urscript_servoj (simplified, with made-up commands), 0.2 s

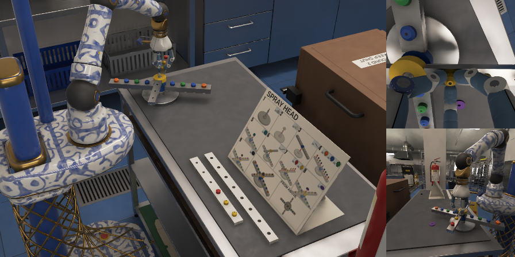R joints -51 38 -21 89 14 57 -1, 469 307 122, 0 -1 -100, 88 47 -1, 12, tips 0 -14 146, 12 6 146, -12 7 146. Torso joints 578. Base. Camera -191 -1420 1206, 34 72 -61, 91 -43 0
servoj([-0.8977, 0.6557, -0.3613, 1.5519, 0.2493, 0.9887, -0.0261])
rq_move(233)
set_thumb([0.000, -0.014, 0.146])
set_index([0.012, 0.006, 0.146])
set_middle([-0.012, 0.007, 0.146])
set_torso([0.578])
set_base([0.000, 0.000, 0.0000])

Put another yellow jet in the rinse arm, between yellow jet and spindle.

rq_move(230)
set_thumb([0.000, -0.015, 0.146])
set_index([0.014, 0.007, 0.146])
set_middle([-0.013, 0.008, 0.146])
